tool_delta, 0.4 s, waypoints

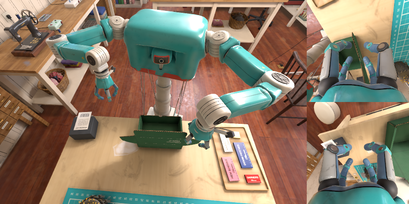R -243 559 442, -6 98 -16, 45 -12 -89, 43, tips 0 -28 123, 28 0 123, 0 28 123, -28 0 123. L 160 548 212, 1 100 1, 43 0 -90, 43, tips 0 28 123, 28 0 123, 0 -29 123, -29 0 123. Base. Camera 1683, -2 81 58, 100 2 0

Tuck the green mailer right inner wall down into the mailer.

R499500501500500500499t500501500i500500500m500500500r500500500 L499500500500500500499t500500500i500500500m500500500r500500500 B505501490
